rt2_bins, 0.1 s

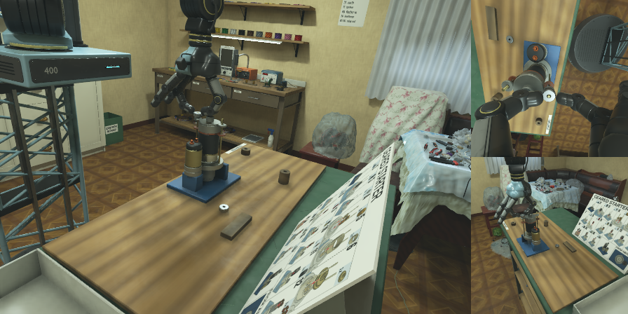R 508 122 221, 1 0 -100, -100 1 -1, 21, tips 0 -23 157, 30 124 157, 0 22 160, -30 124 157. Base. Camera 913 -564 426, -35 86 -38, 91 41 10

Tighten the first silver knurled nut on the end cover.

0 128 128 128 128 128 128 234 128 129 128 128 128 128 128 127 128 128 128 128 128 128 128
